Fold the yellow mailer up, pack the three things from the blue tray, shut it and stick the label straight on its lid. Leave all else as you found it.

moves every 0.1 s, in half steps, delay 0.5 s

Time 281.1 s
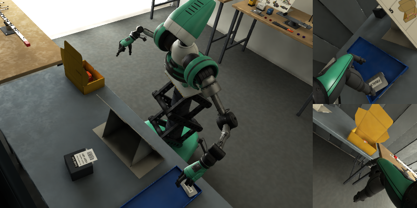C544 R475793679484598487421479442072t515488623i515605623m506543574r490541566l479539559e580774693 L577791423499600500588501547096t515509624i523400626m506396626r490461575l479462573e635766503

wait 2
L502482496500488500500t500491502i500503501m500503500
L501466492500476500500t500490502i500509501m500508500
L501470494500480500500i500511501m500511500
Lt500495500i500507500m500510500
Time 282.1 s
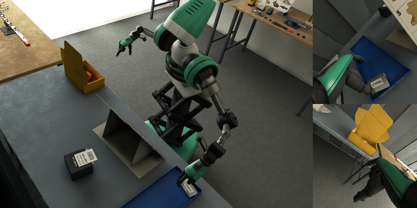C544 R475793679484598487421479442072t515488623i515605623m506543574r490541566l479539559e580774693 L577786421500600500582501557086t515503625i523403626m506402626r490460566l478461560e635765502

Lt500496500i500502500m500502500r500500499l501500500
Lt500503500i500498500m500498501r500500501
Lr500500501l500500501
Lm500498500
hold
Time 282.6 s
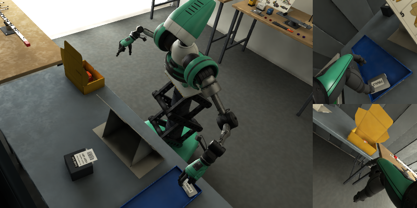C544 R475793679484598487421479442072t515488623i515605623m506543574r490541566l479539559e580774693 L577786421500600500582501557074t515498625i523408626m506409625r490460566l478461559e635765502

hold
hold
hold
hold
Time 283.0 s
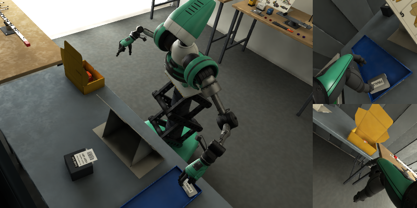C544 R475793679484598487421479442072t515488623i515605623m506543574r490541566l479539559e580774693 L577786421500600500582501557072t515496625i523409626m506409626r490460566l479461560e635765502

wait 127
L498524495499502502500
L495546487498506506500
L494560484495508507500
L494558484495508507500
L496560489497506503500
L499556493498504504500
L502544496
